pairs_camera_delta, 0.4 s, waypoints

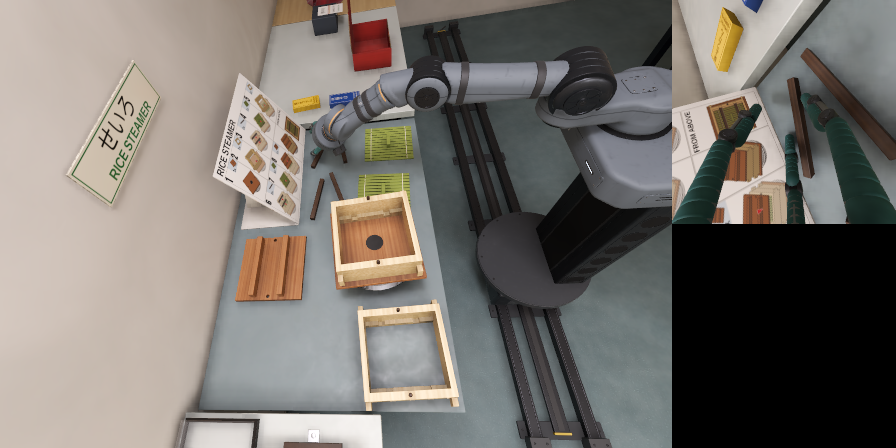R -62 -291 1106, -26 -8 96, 97 -5 25, 71. Base. Camera 813, -16 -50 -85

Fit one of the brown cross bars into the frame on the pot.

position x=+1 y=+3 z=+5 rotation rx=-0.1 ry=-0.5 rz=-0.5 grip=-40 | base forward=+0 left=+1 turn_left=+0.0
